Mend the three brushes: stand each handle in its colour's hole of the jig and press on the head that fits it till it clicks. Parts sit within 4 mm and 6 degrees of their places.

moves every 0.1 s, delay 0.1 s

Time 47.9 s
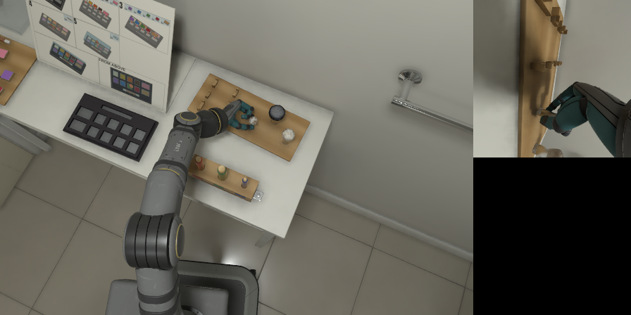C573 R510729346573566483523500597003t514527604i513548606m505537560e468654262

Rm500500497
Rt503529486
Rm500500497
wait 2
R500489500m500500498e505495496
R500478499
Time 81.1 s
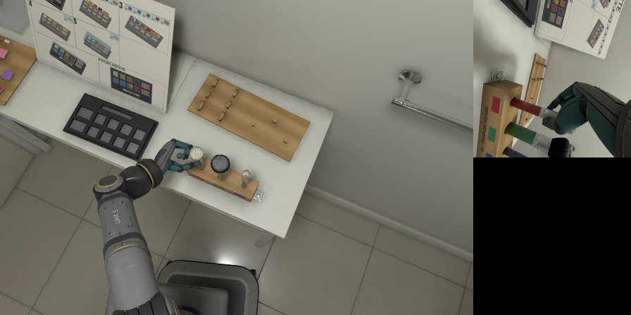C573 R477706313581559503501494600005t510527603i513551605m505538553e473632230

hold
hold
R501500500t507520493i504479491
Rt502506498i501494498
R500500500t500499500i500501500
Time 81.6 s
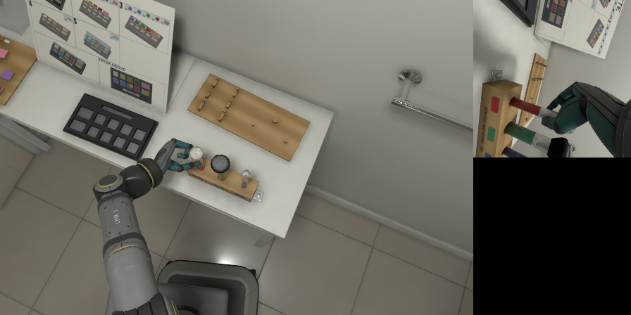C573 R477706313581559503501494600005t511527603i513551605m505538553e473632230

Rt500499500i500501500
Rt500499500i500502500
R501500500t500498500i500502500
Rt501494500i500506500m500500502
Rt502494500i500506500m500498503
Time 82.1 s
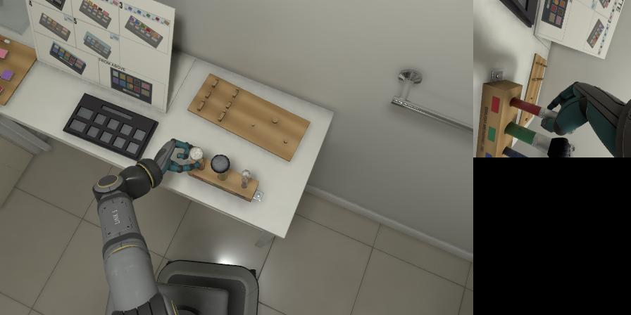C573 R477706312581559503501494600010t510524604i513555605m505538553e473632230

Rt502496501i500504500m500500505
R499499500m500500505
R492496500m500500505
R483492500t501500500m500500504
R474488500m500500502
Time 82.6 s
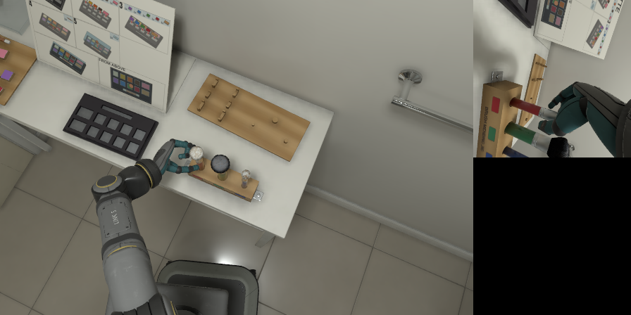C573 R475706312581559503501494600017t512519605i513560605m505537560e473632229

R469484500m500500502
R464479500
R462475500
R461472500m500500501
R462472499
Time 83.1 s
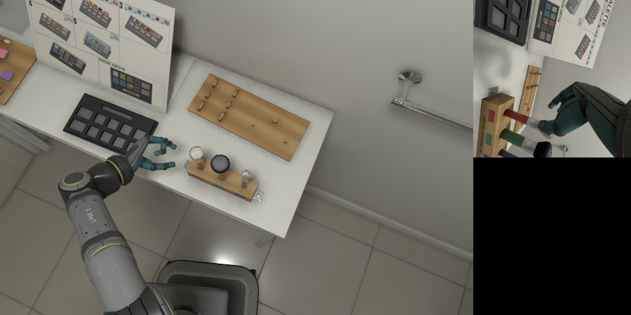C573 R462698312581559503501494600017t512519604i513560605m505537562e471633231

R468476499
R475481500
R486489500
R494494501
hold
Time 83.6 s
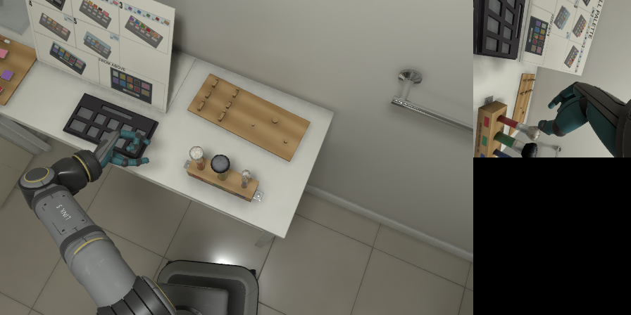C573 R450690311581559503501494600017t512519604i513560605m505537562e469634234

hold
R501500500
hold
hold
hold
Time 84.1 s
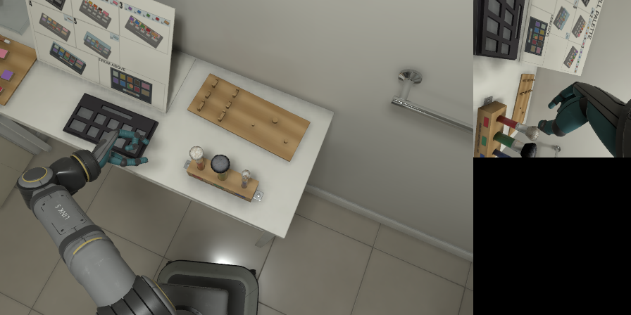C573 R450690311581559503501494600017t512519604i513560605m505537562e469634235

hold
hold
hold
hold
hold
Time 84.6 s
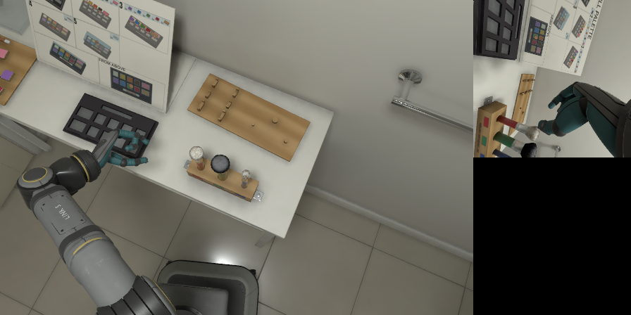C573 R450690311581559503501494600017t512519604i513560605m505537562e469634235

done
